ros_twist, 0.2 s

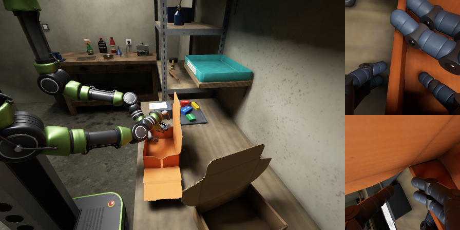R 571 121 105, 55 59 -59, -37 -45 -81, 25, tips 0 -20 146, 12 22 147, -12 23 146. L 510 116 23, 56 -6 -83, -9 -100 1, 49, tips 0 32 145, 12 -31 147, -12 -36 147. Base. Camera 470 -557 599, 16 82 -55, 98 -18 1

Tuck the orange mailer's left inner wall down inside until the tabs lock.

right_twist: {linear: {x: -0.002, y: 0.000, z: 0.001}, angular: {x: 0.00, y: 0.00, z: 0.00}}
right_gripper: {position: 0.039}
right_thumb: {thumb_x: 0.000, thumb_y: 0.000, thumb_z: 0.000}
right_index: {index_x: 0.000, index_y: 0.000, index_z: 0.000}
right_middle: {middle_x: 0.000, middle_y: -0.021, middle_z: 0.007}
left_twist: {linear: {x: -0.002, y: 0.000, z: 0.001}, angular: {x: 0.00, y: 0.00, z: 0.00}}
left_gripper: {position: 0.057}
left_thumb: {thumb_x: 0.000, thumb_y: 0.000, thumb_z: 0.000}
left_index: {index_x: 0.000, index_y: 0.000, index_z: 0.000}
left_middle: {middle_x: 0.000, middle_y: 0.009, middle_z: 0.004}
cmd_vel: {linear: {x: 0.000, y: 0.000}, angular: {z: 0.00}}
